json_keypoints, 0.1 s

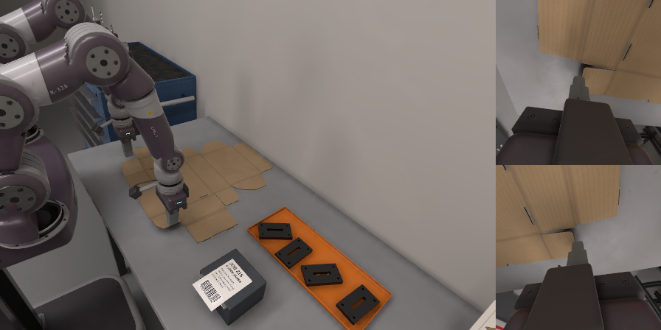R 355 -191 46, -1 0 -100, 1 -100 0, 0. L 353 199 46, 1 0 -100, 2 -100 0, 0. Base. Camera 145 -751 683, 52 62 -59, 81 -58 9
{"right": {"points": [355.7, -191.2, 166.1, 354.6, -180.9, 46.2, 354.7, -200.9, 46.1]}, "left": {"points": [352.5, 199.0, 166.1, 353.3, 188.8, 46.1, 353.0, 208.8, 46.1]}, "base": [0.0, 0.0, 0.000]}

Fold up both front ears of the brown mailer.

{"right": {"points": [355.3, -202.7, 149.3, 354.9, -192.2, 29.3, 355.1, -212.4, 29.3]}, "left": {"points": [352.5, 212.2, 149.2, 353.5, 201.6, 29.3, 353.2, 221.6, 29.2]}, "base": [0.0, 0.2, 0.000]}
